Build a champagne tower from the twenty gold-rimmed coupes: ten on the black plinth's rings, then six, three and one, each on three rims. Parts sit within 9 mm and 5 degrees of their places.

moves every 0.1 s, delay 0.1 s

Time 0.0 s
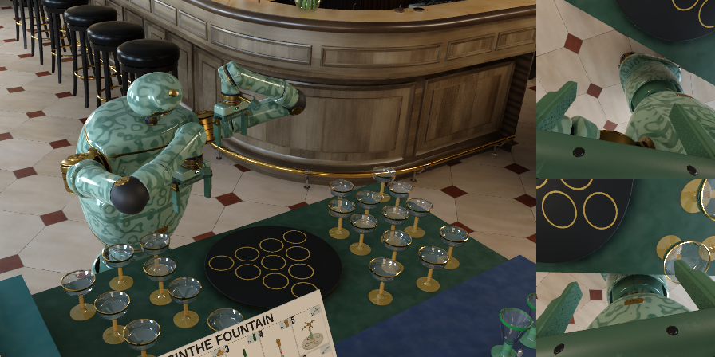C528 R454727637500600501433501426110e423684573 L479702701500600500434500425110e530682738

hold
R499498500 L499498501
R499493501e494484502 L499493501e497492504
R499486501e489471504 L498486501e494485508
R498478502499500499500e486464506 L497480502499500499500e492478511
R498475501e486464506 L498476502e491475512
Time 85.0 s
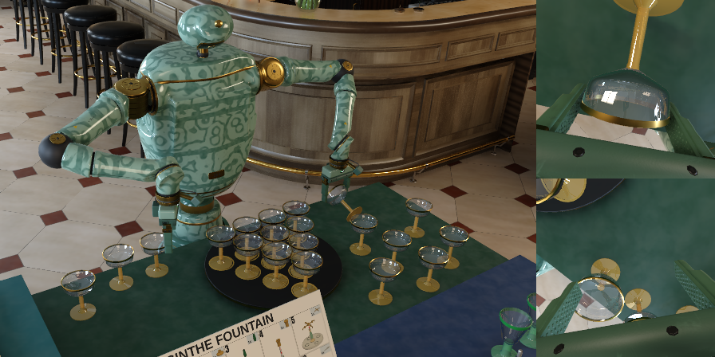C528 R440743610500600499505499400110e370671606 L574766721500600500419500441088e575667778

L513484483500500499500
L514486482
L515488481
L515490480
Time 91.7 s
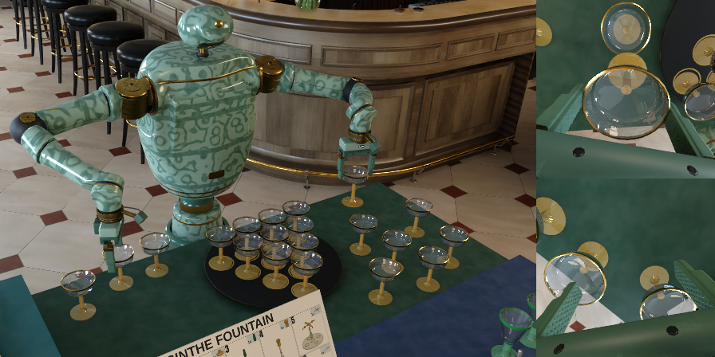C528 R403744587500600500505500400110e346664624 L578719673500600501403500477089e583674746

R467502480 L467491455499517500500
R467502480 L467492455499516500500
R468504480 L466493455500516500500
R473511484 L466493455500516500500
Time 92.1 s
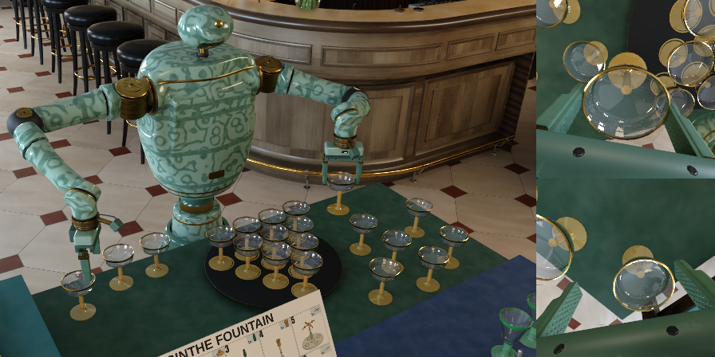C528 R389745579500600500505500400110e343662628 L564715654500600500400500501089e581675725

R480516489 L466493454499516500500e480503449
R489512494 L467492455499516500500e477503451
L467493456499515500500e473501453
L467493455499514500500
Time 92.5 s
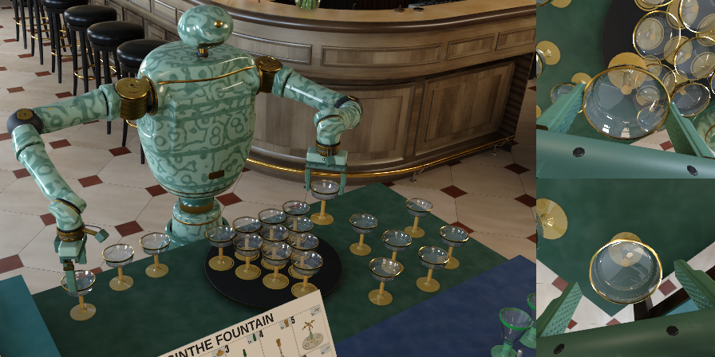C528 R382750575500600500505500400110e343663627 L550713635500600501403500524089e573676704

L467493455499513500500
L467495457499512500500
R500500500 L470497459499510500500
L478504470499506500500
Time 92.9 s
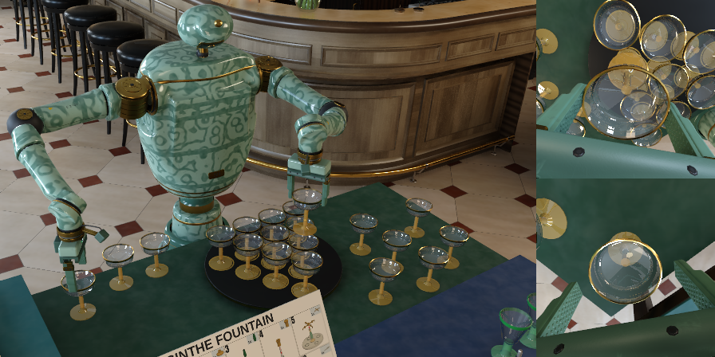C528 R382750575500600500505500400110e343663627 L536711617500600501409500542089e559674685

L486511482499503500500
L494510493
hold
L501500501
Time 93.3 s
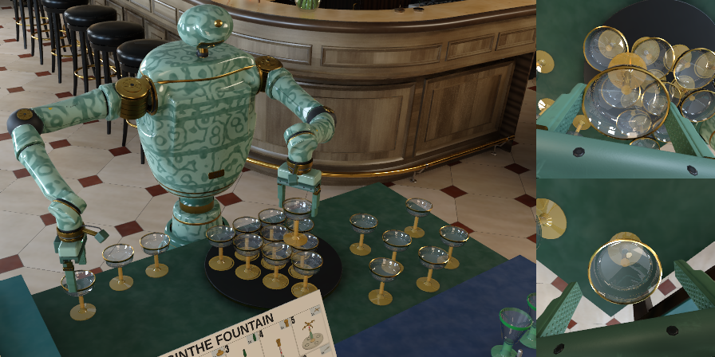C528 R382750575500600500505500400110e343663627 L530714610500600500411500545089e549675677

L501500501500500500500
R500500501 L501502501
R500504501 L500509502502500499500e495508498
R500509502 L500517503504500497500
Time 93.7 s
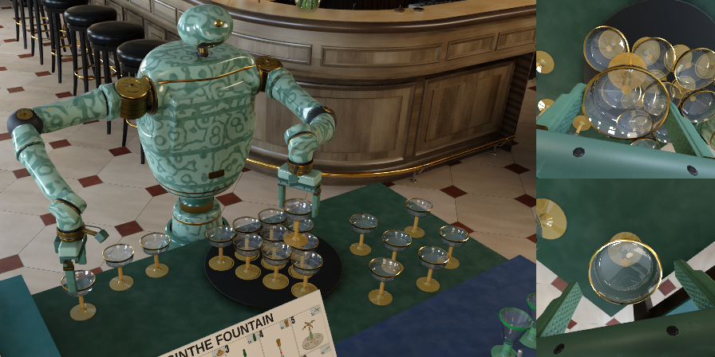C528 R382750575500600500505500400110e343663627 L531715610500600500411500546089e549675678

R500512501 L500521502
R499513501 L500519501
R500510501 L500513501
R500507501 L500507501500500500500
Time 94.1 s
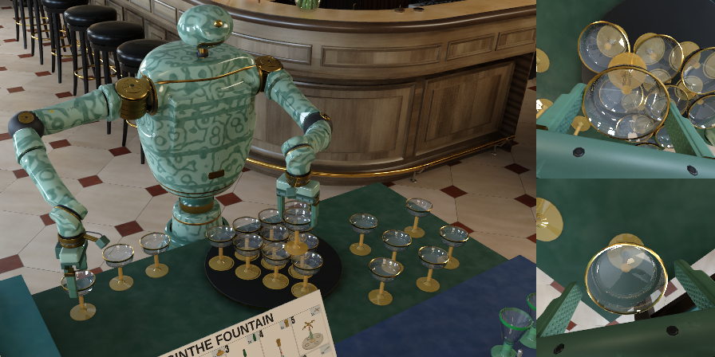C528 R382756575500600500505500400110e344664626 L531723610503600504411501546089e547680677

R500504500
hold
L500500500
R500499500500500500474 L500500500500500500521
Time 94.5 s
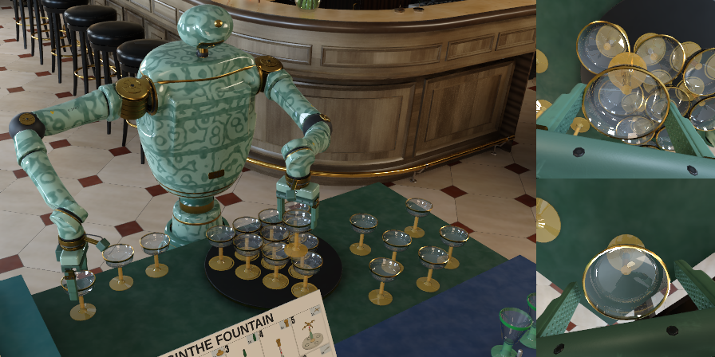C528 R382757575500600500505500400110e345665625 L531724610503600504411501546089e547681677

hold
hold
L500500501
hold
hold
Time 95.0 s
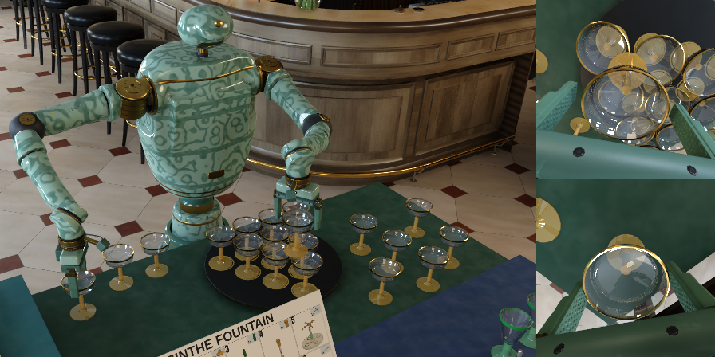C528 R382757575500600500505500400089e345665625 L531725610503600504411501546110e546681677

hold
R500492501 L500492500
R501483501 L501483501
R505472502500499500500 L505475506500499500500
R511465504500498500500 L512474514500498500500
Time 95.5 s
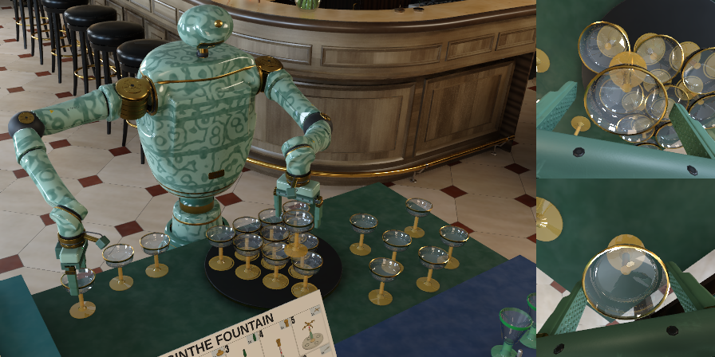C528 R382754575500600500505500400089e344664626 L531721610503600504411501546110e547679677

R526464508500497500500 L524484525500497500500
R540467513500496500500 L534497535500496501500
R549470515500495500500 L538507540500495501500
R551473516501494500500 L538510541500494501500e533511541
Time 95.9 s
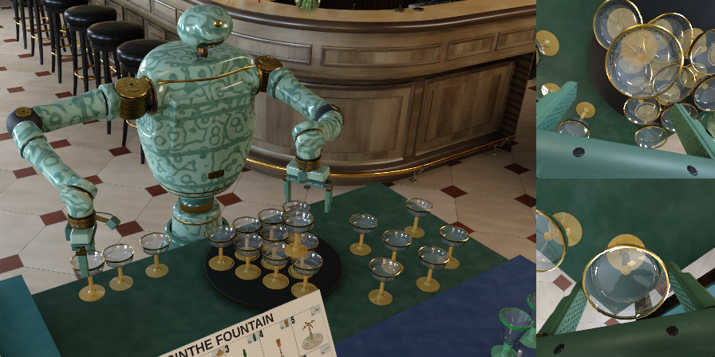C528 R392740578500600499509499400089e343662627 L540715619503600503409501542110e559676685

R551474516501493500500 L537510541500494500500e529512542
R551474516500493500500e523501477 L538510542500494500500e526510544
R551474516500493500500 L538510542501493501500e522508544
R551474516500493500500 L538510541501493501500
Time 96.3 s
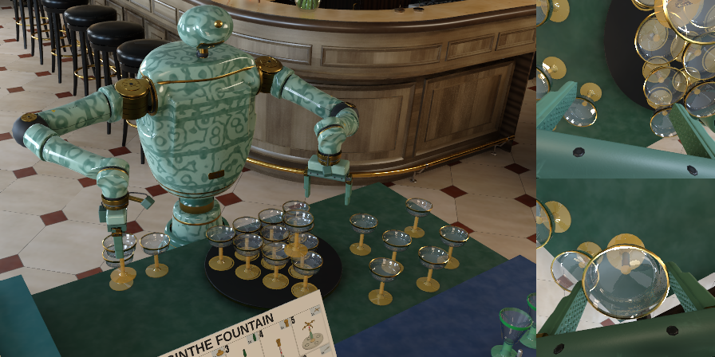C528 R413730584500600500518500402089e350664619 L555719636502600503406501534110e572680703

R551475517500493500500 L538511541500493501500
R551475516500493499500 L538510541500493500500
R550475516500493499500 L538510541500493500500
R550475515500493500500 L537510541500493500500
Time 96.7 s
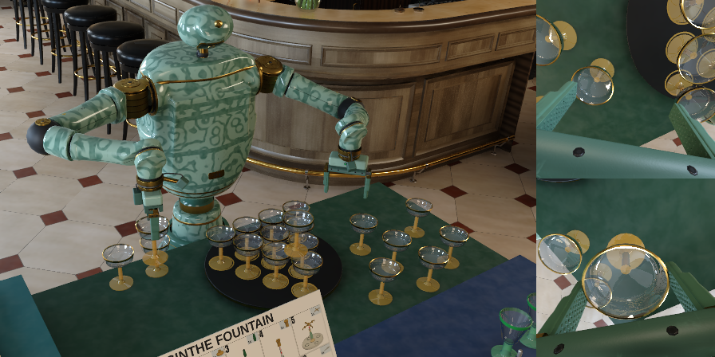C528 R435719591500600500528500404089e364662608 L572723653501600502403501524110e579683722

R550474515500492500500 L537510540500492500500
R551474516500492500500 L537509540500492501500e502501540
R550474516500493499500 L537509541500493501500
R550475516500494499500 L537510541500493500500
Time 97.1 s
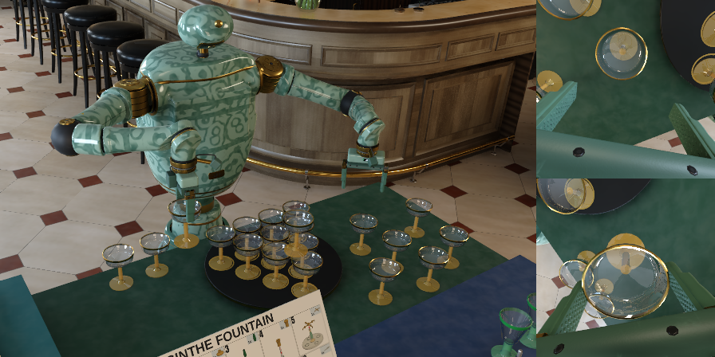C528 R456708597500600500539500408089e384658600 L588727669500600502401500514110e581683739

R550475516500494500500 L537510540500494500500
R550474516500493500500 L537509540500494500500
R550474515500494499500 L537509541499494500500
R550474515500494499500 L536510541499494500500
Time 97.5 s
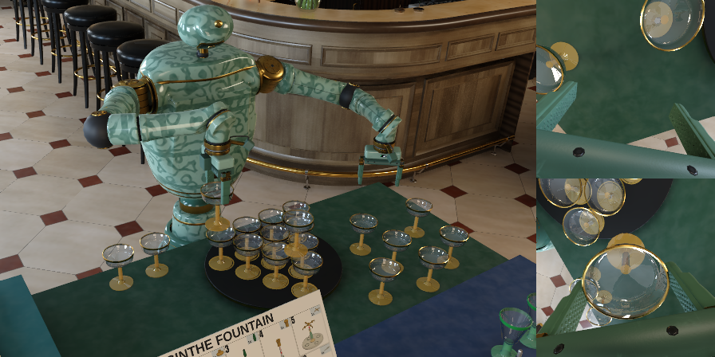C528 R477698604499600500547501412089e406650597 L604731685500600501400500505110e581681753

R549476515499495499500 L535515539500495500500
R545480514499496499500 L532520535500495500500
R534493511 L523525525
R521504507500499499500 L512525514500498499500
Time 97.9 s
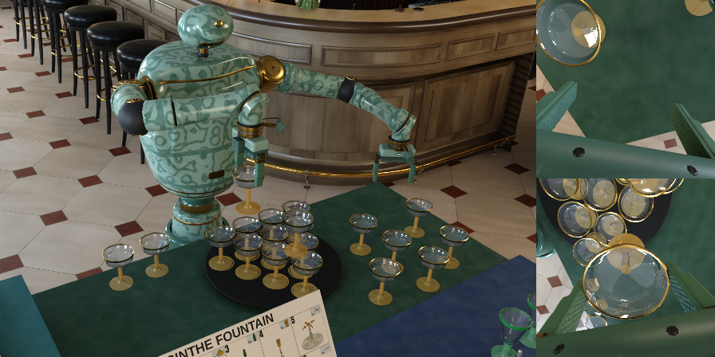C528 R498688610500600500553500415089e426643602 L619738701499600500400499497110e580678761

R509507502500499499500 L503516505
R502503500 L500505501
hold
hold
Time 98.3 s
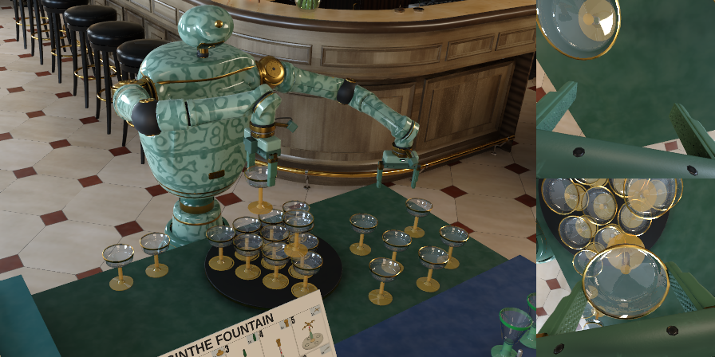C528 R504690611500600500555500416089e432644603 L622745705500600500400500495110e579680762

hold
L499500500
hold
R499499500
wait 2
R499499500
B500504496
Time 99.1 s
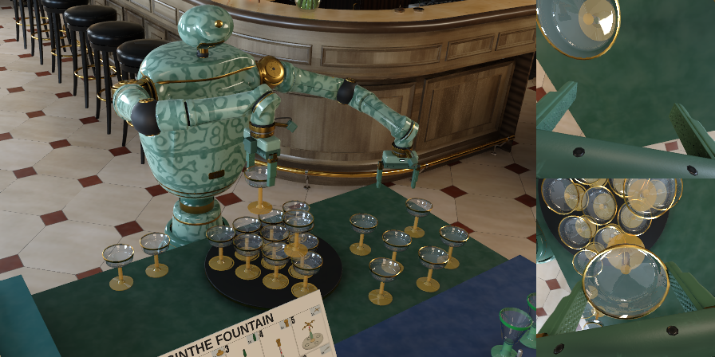C528 R504690611500600500555500416089e432644603 L622745705500600500400500495110e579680762

B500511488
L501500501 B500519479
B500527471
B500534463
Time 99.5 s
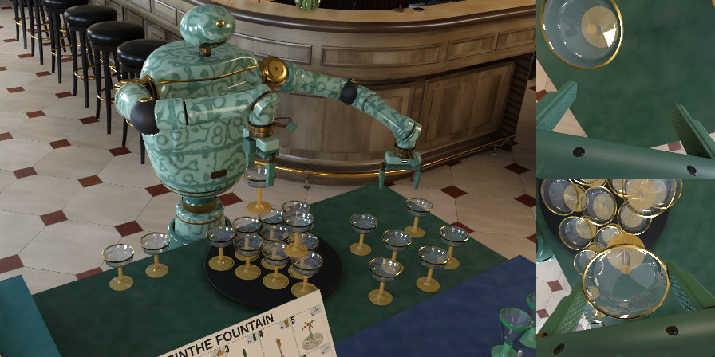C528 R503690612501600500552500414089e431644606 L625745701501600500400501498110e584680760

B500540456
B500545450
B501549445
B501551443
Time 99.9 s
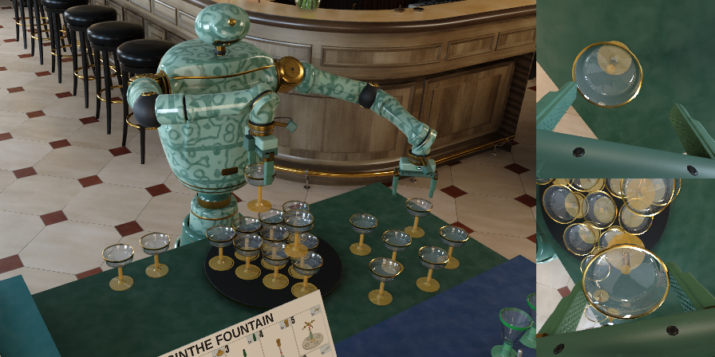C528 R503690614500600500541500409089e431644617 L635745688500600500401500510110e601680751

B501553442
B501553441
B501552443
B501549446
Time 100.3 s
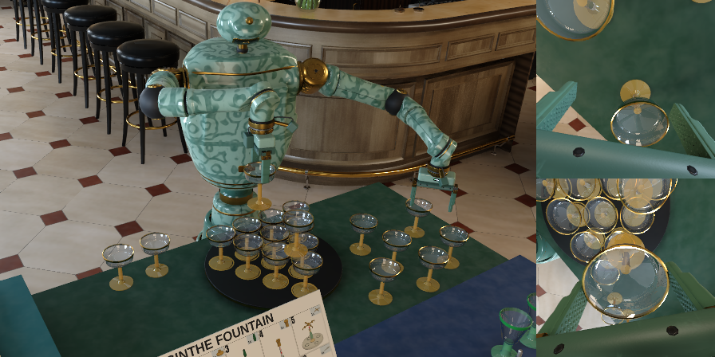C528 R503690617500600500525500403089e432644632 L645745668500600500404500527110e622680736

B501545450
B500540455
B500535462
B500528470
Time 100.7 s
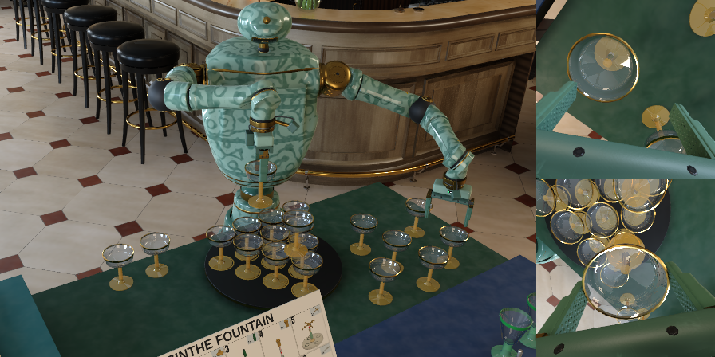C528 R504690619500600500511500401089e436644645 L652745649500600500409500541110e639680720

B500520479
B500511487
hold
hold
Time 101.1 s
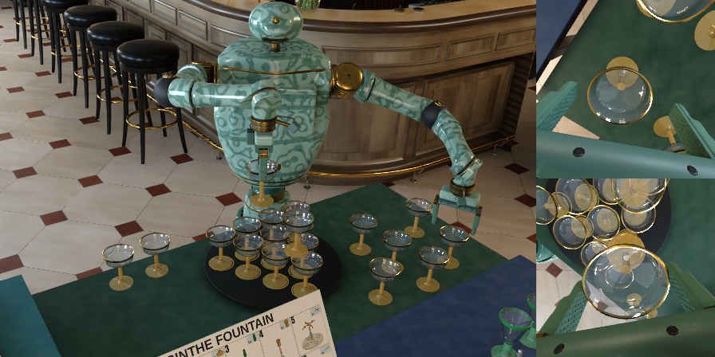C528 R504690621500600500504500400089e438644650 L654745640500600500412500547110e646680711

hold
hold
R507509503 L504504504
R511519505 L506507509500499500500
